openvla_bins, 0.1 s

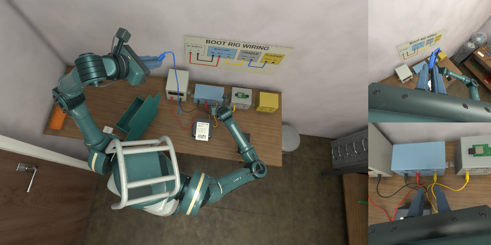R 197 -91 1251, -3 -24 97, 100 -6 2, 25. L -87 -187 649, 65 -29 71, 61 75 -25, 8. Base. Camera 1322, 0 -32 -95

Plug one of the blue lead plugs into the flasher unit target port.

128 128 128 128 128 128 57 128 128 128 128 128 128 0 131 119 128
